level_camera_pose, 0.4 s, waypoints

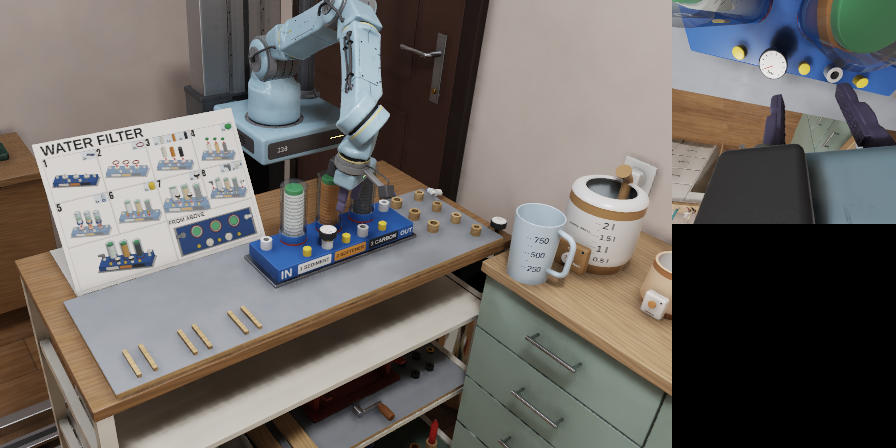R 46 628 1141, -14 99 8, 49 -1 87, 51. Base. Camera 1584, 3 51 86, 100 -5 0
R511657535486599508549499587051 B500500500

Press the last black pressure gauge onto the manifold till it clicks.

R535657546489599498505503600051
